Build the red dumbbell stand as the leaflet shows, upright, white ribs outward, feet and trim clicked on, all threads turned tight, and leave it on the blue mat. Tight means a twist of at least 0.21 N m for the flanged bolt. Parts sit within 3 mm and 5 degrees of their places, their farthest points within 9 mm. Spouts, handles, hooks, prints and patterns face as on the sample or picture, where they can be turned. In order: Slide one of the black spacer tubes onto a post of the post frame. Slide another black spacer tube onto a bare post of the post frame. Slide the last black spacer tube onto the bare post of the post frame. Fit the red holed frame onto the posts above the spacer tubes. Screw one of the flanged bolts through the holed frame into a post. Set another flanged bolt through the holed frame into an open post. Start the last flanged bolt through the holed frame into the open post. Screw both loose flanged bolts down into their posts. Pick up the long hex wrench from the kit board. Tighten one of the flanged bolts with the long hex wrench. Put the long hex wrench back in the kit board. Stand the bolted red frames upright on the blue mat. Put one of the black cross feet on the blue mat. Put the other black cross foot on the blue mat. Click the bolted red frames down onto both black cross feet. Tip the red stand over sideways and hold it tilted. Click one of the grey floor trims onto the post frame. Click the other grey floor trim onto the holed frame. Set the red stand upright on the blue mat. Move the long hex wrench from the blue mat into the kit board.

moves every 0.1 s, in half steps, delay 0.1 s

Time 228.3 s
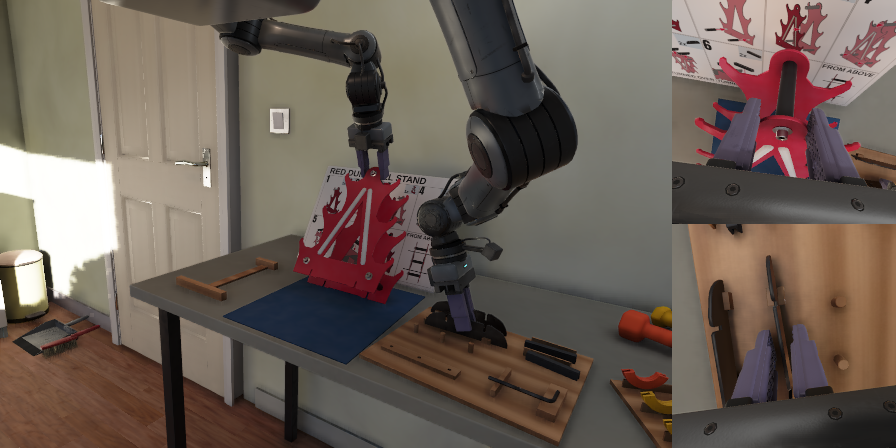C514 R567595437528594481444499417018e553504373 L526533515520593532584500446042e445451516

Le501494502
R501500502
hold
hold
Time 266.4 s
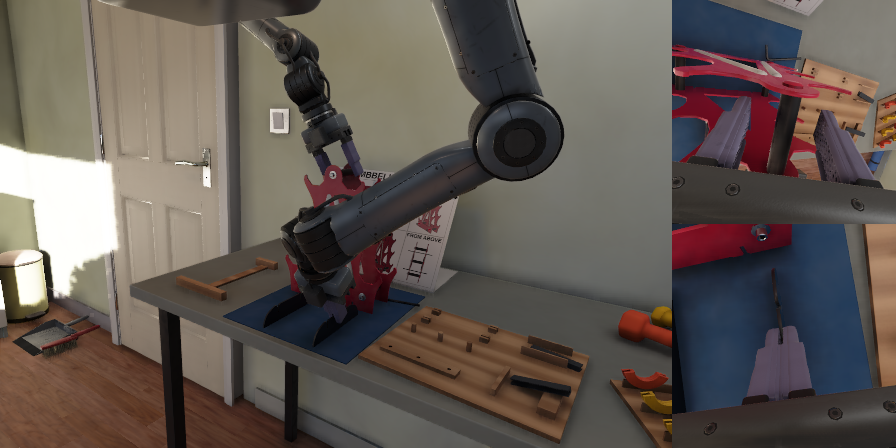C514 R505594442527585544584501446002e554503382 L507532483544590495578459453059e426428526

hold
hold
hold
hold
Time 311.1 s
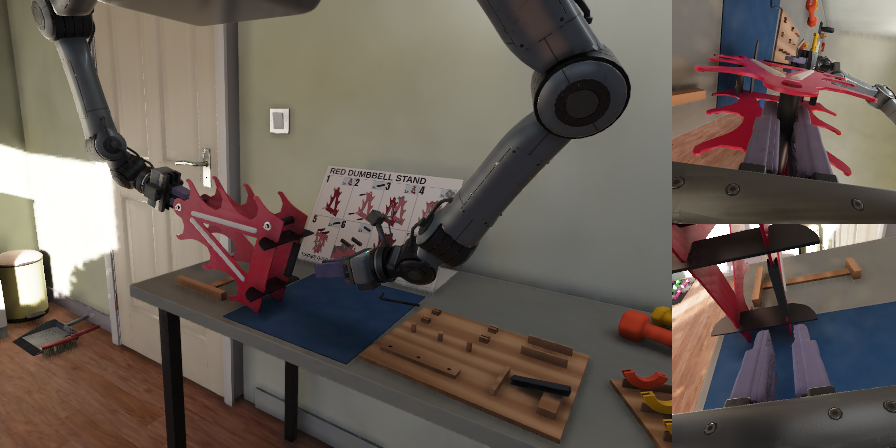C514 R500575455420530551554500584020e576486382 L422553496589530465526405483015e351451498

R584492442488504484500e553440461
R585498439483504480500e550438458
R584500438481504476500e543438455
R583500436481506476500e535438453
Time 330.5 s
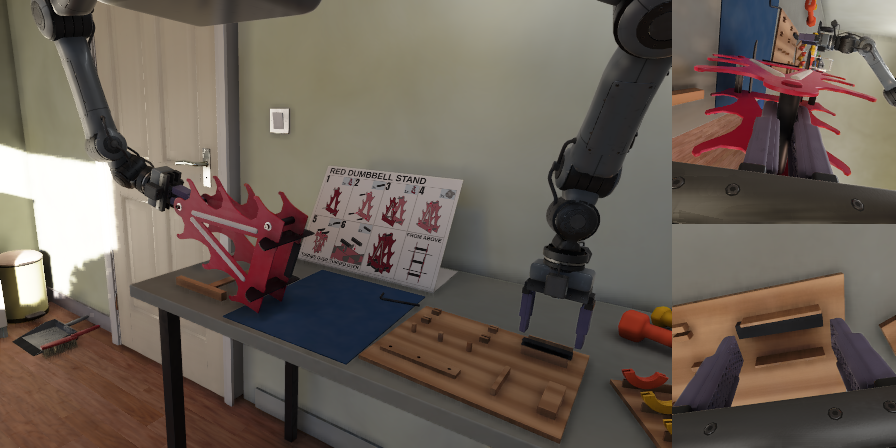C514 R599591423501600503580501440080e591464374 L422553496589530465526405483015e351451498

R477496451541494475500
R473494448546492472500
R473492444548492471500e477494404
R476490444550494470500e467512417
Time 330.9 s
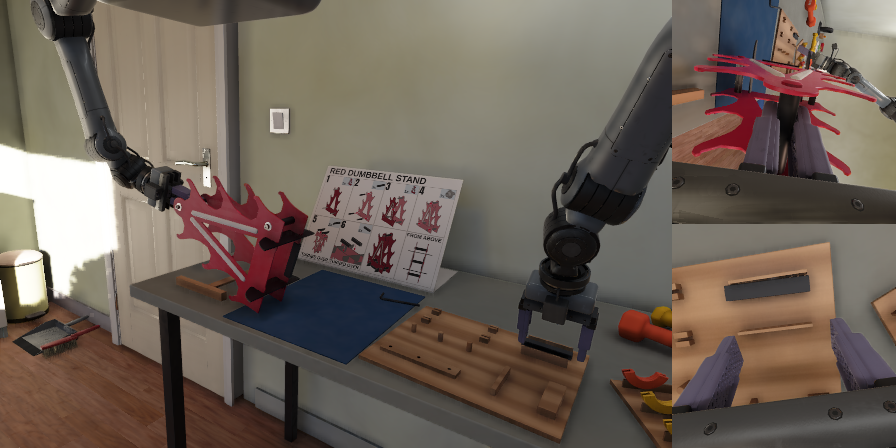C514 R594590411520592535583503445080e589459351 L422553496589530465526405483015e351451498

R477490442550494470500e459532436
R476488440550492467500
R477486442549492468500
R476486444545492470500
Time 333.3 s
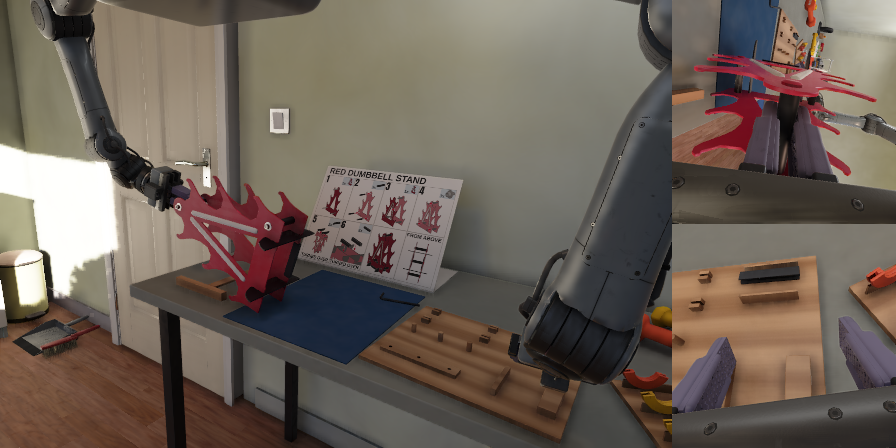C514 R590590401537565567587502450094e576473338 L422553496589530465526405483015e351451498

R521512555451506532500
R520512553451506532500
R519510551453506531500
R518508550453506531500
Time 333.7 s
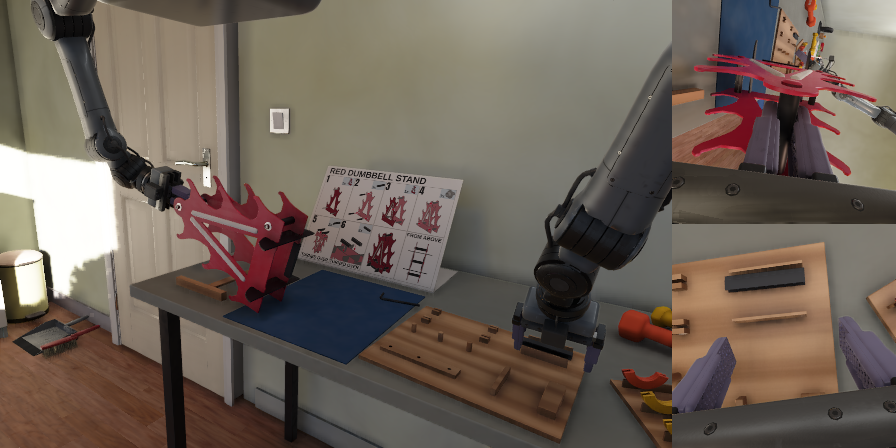C514 R595592413521590538584503445094e585465346 L422553496589530465526405483015e351451498

R521506550453506531500
R523506549453508531500
R517504544458508528500
R511502538464506522500
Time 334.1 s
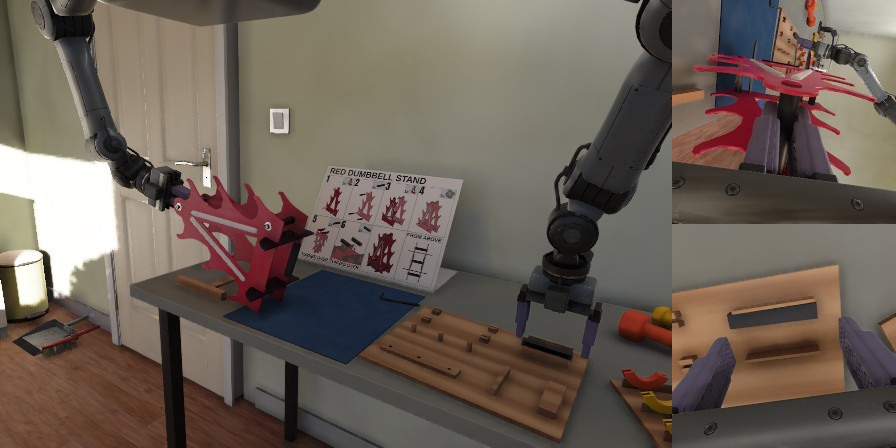C514 R600593423502600505580502440094e587471367 L422553496589530465526405483015e351451498

R507508526474504515500
R501516518485504509500
R499522505491502505500
R499524503
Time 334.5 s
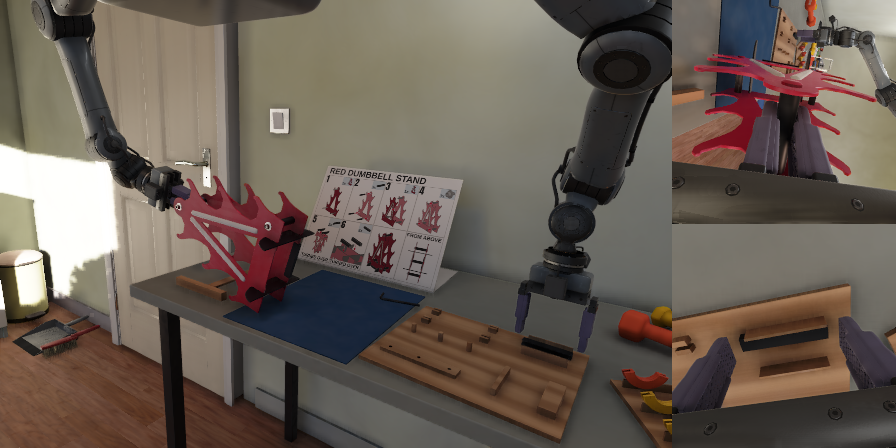C514 R601595427494599492579500439094e584476383 L422553496589530465526405483015e351451498

R500522500
R498518501
hold
hold
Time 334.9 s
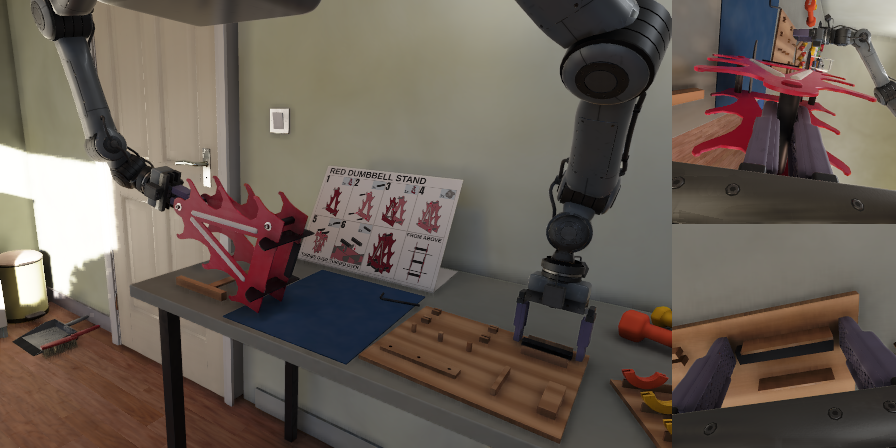C514 R601599427494599492579500439094e582478385 L422553496589530465526405483015e351451498

hold
R498502501500500500485
hold
hold
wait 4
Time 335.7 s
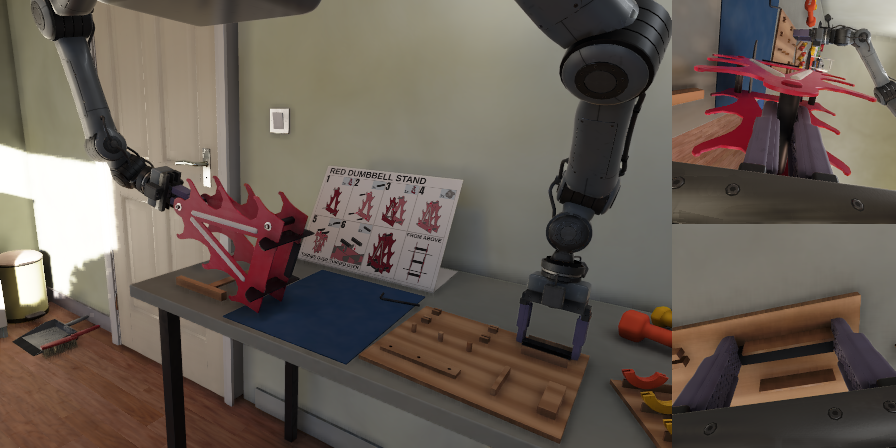C514 R601599427494599492579500439080e582478385 L422553496589530465526405483015e351451498

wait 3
R499500498
R499490498
R497478499
R498468497503500498500
R497466490507500496500
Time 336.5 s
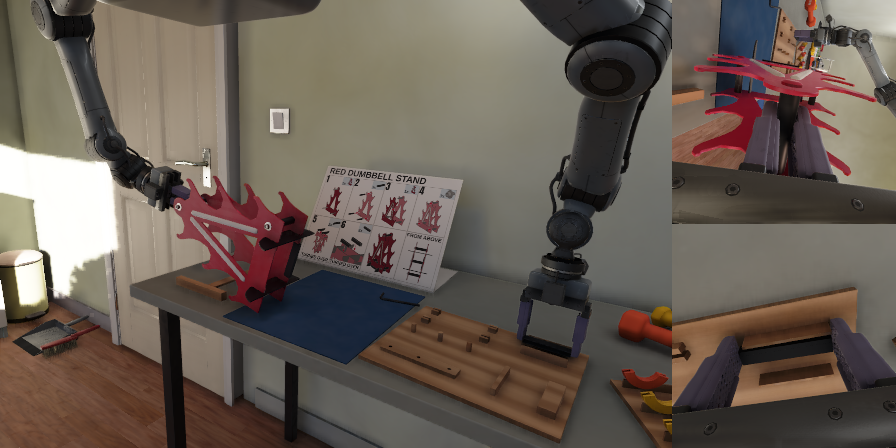C514 R601595427494599492579500439080e585475381 L422553496589530465526405483015e351451498

R491478477515498491500
R486492469526496485500
R480498456536494478500
R477496451545492473500
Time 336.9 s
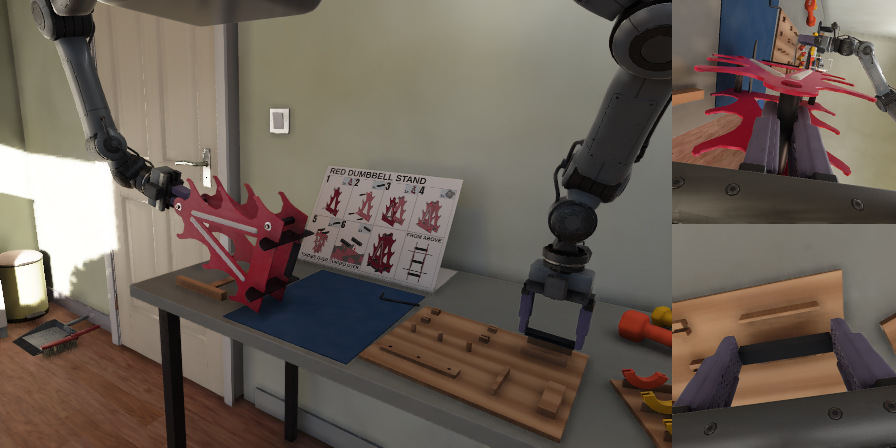C514 R599591421503600507580501441080e587469360 L422553496589530465525405483015e351451498

R474494446548494471500
R474492446548494471500e473478404
R475490443550492470500e461500416
R476488440551492469500e450520429
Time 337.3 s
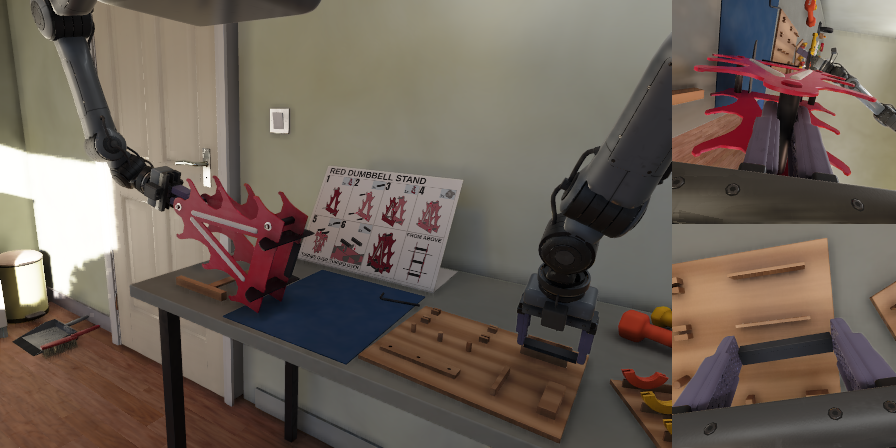C514 R593590410522589540584504446080e582464339 L422553496589530465525405483015e351451498

R477486439550494467500e440540443
R475486436550494467500
R477488442547492469500
R480494456539494472500
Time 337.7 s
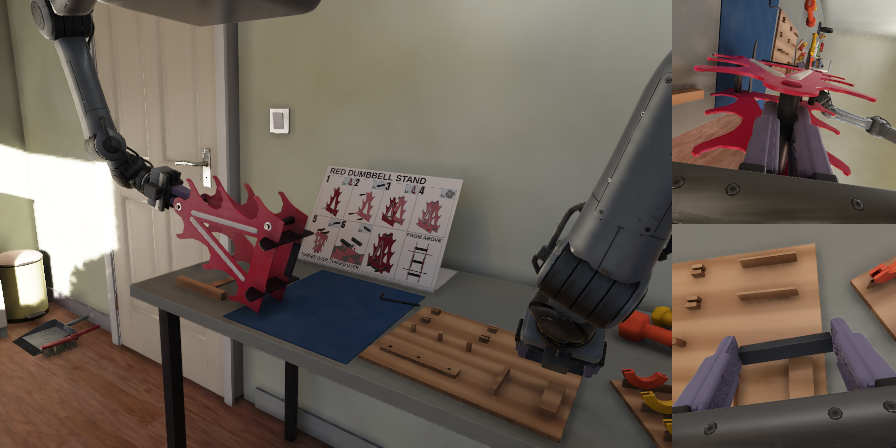C514 R588587396537561570587503451080e569474330 L422553496589530465525405483015e351451498

R485508472532496479500
R492524486525496483500
R496530498516498488500
R497526502509500495500
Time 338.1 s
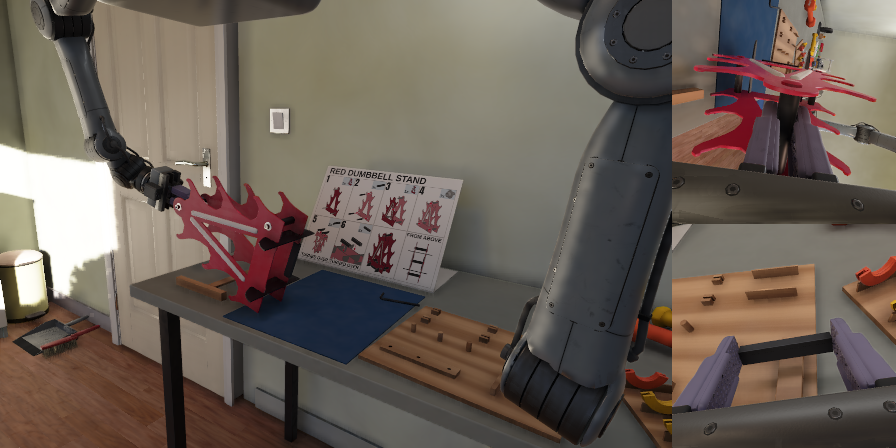C514 R585590390541539582589500455080e552490332 L422553496589530465525405483015e351451498

R501518502503500498500
R501510502
R501506502
hold
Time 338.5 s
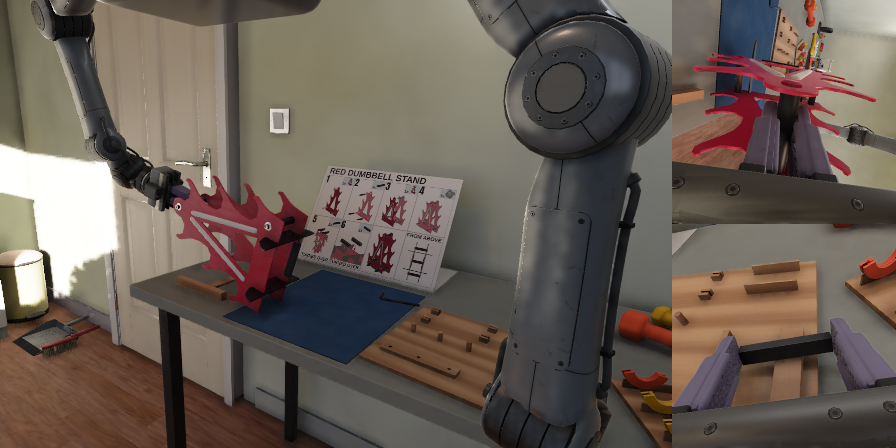C514 R585593391542536584589500455080e548494335 L422553496589530465525405483015e351451498

hold
R498504501498500501514
hold
hold
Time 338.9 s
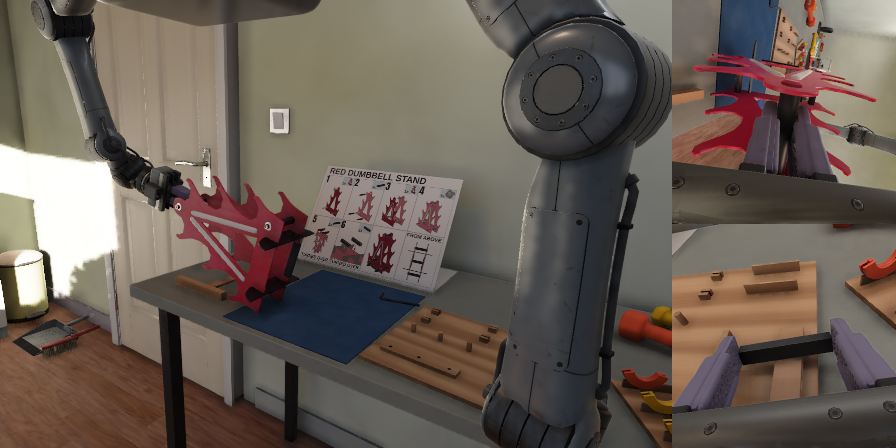C514 R585593391542536584589500455080e548494335 L422553496589530465525405483015e351451498

hold
R500500500500500500500
R500500500
hold
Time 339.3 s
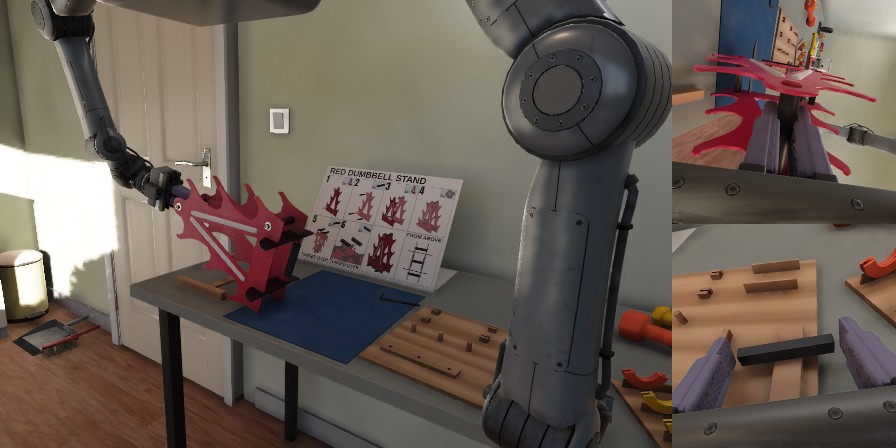C514 R585593391542536584589500455094e548494335 L422553496589530465525405483015e351451498

hold
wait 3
R500492500
R498484501
R500472500
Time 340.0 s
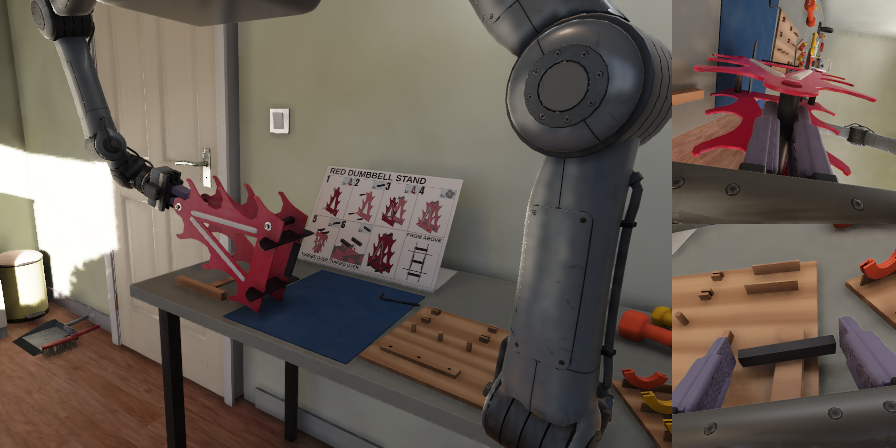C514 R585591391542536583589500455094e550493334 L422553496589530465525405483015e351451498

R500464500
R500468500
R498478501
R499488503
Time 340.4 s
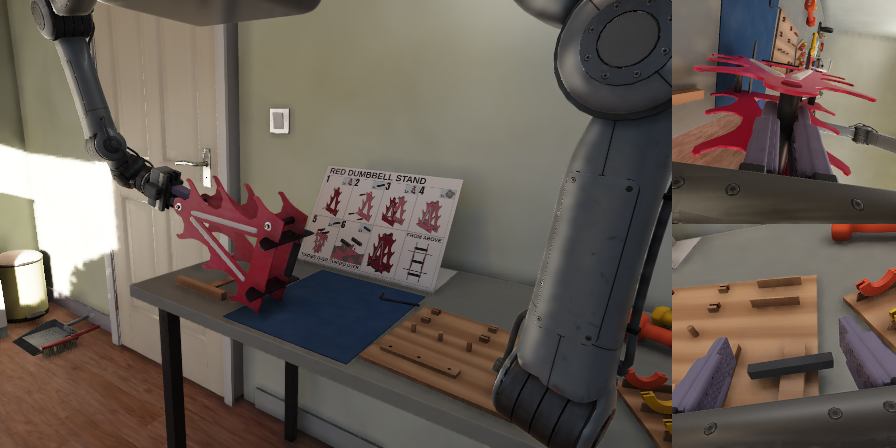C514 R585585391542536583589500455094e556486330 L422553496589530465525405483015e351451498

R501496502
hold
hold
R500500500501504506460
R500500500505508516460
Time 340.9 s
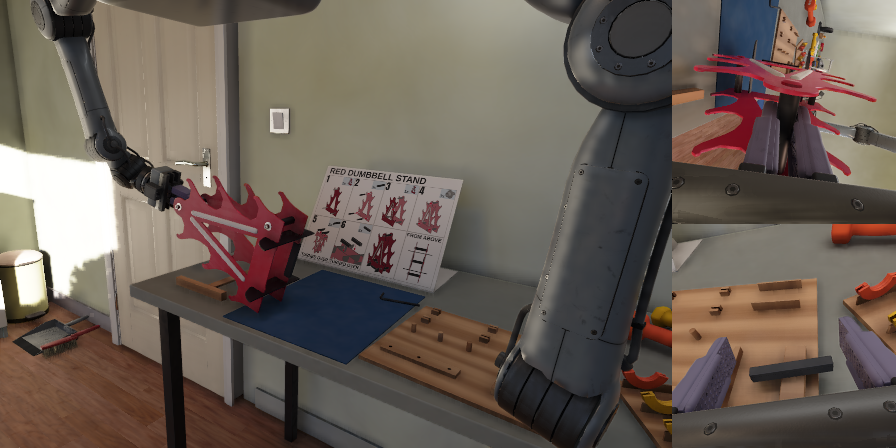C514 R585584391542536583589501455094e556485329 L422553496589530465525405483015e351451498

R501500502512518532460
R501498502519526547460
R500498500523534561460
R502498499525542569460
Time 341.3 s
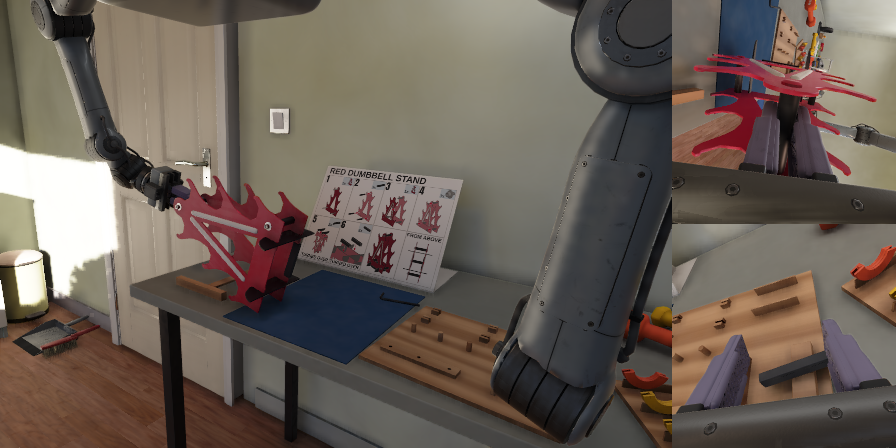C514 R585584391544539581577530443054e558482327 L422553496589530465525405483015e351451498

R502498499526548571500
R502496499526552571500
R502496499525558569500
R503496501524562567500e514474489
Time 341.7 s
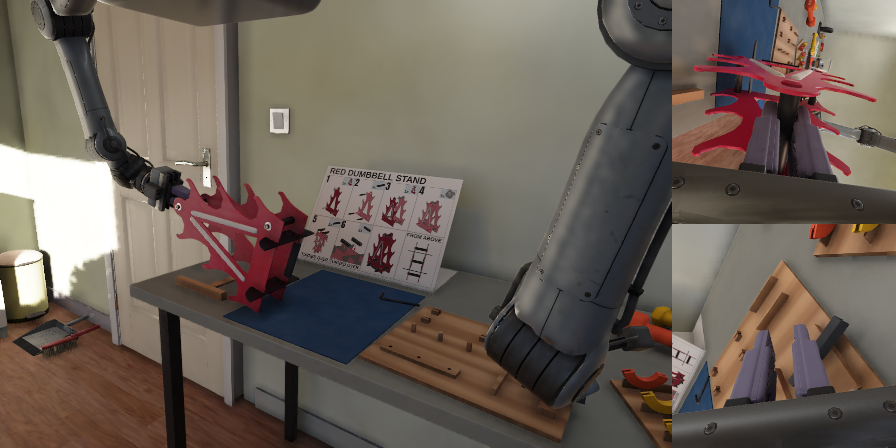C514 R586583390549549572524572434020e559477323 L422553496589530465525405483015e351451498

R500494500524566563500
R502492499522570559500
R501494497522574557500
R503492498521580550500
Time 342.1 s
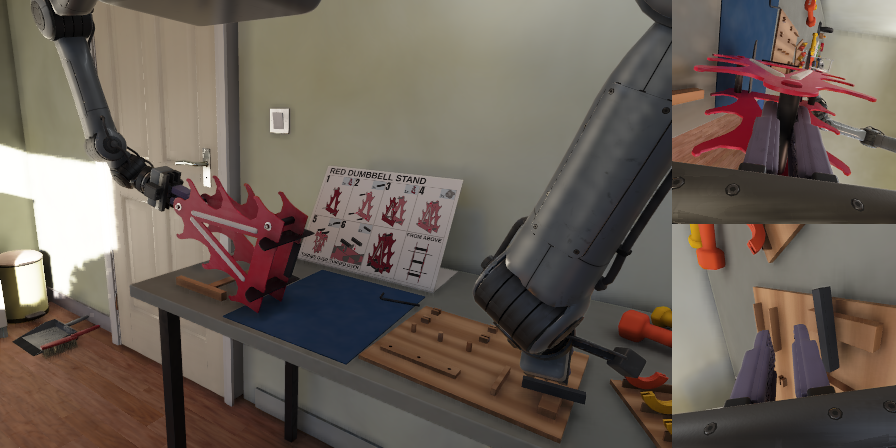C514 R586582390555563554456577454020e562472320 L422553496589530465525405483015e351451498

R502492499521584546500
R501494497520586541500
R501498497521590534500e485514498
R501504497521592527500
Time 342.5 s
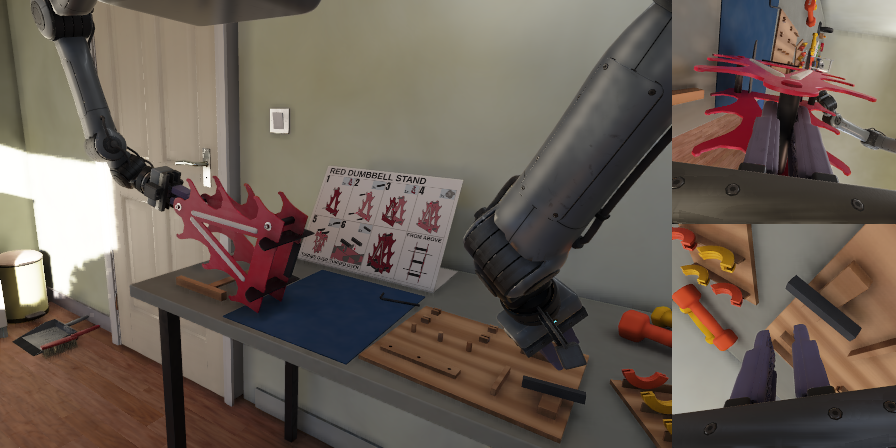C514 R587581389559576528420559509020e559472319 L422553496589530465525405483015e351451498

R500508500524592521500
R499510498525590515500
R499510498528590509500
R502510499530590503500
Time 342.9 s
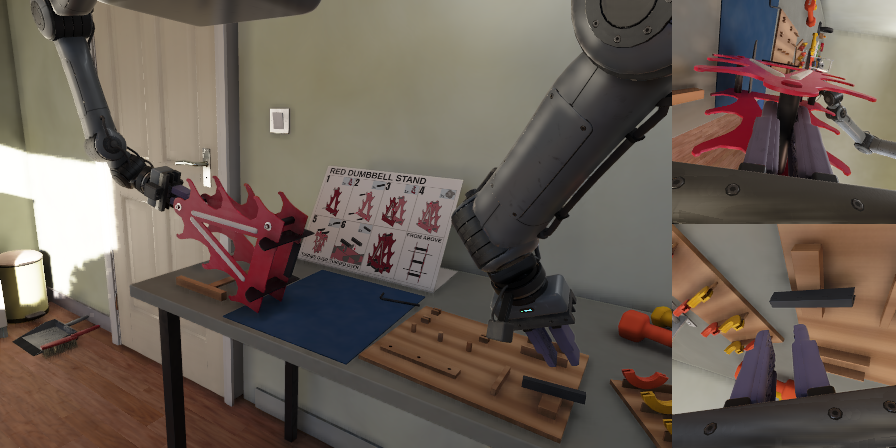C514 R587582389557582501441540570020e545484320 L422553496589530465525405483015e351451498

R500508500529586499500
R500506500531584493500e448552541
R498506501533584489500
R498506501534580487500
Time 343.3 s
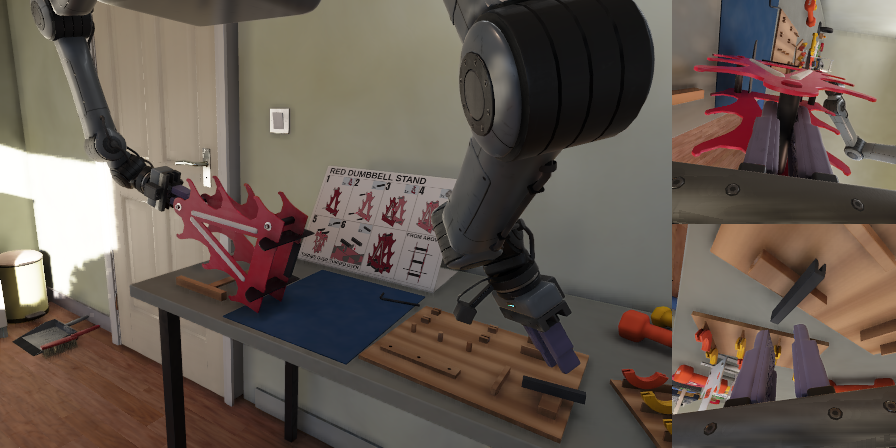C514 R587584389554583484500519598020e532496328 L422553496589530465526405483015e351451498

R497504499528564488500
R500502500517546490500
R503500501506526494500e503512521
R501500502
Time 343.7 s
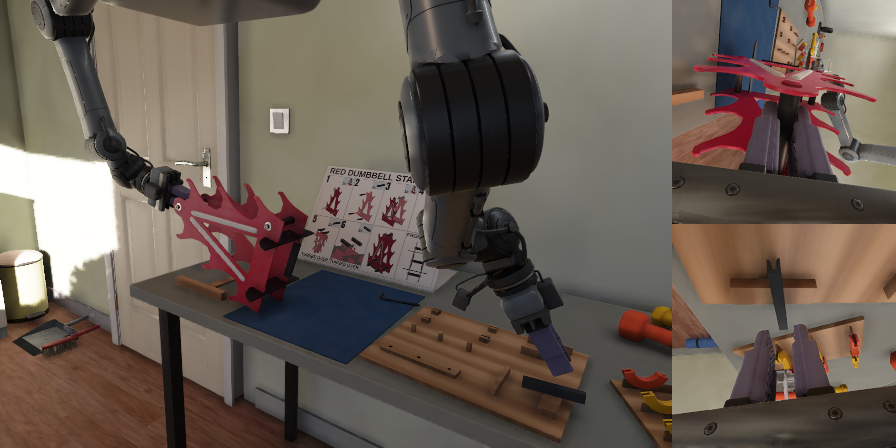C514 R586585389551582475544500590020e527502336 L422553496589530465525405483015e351451498

hold
hold
hold
R500512500
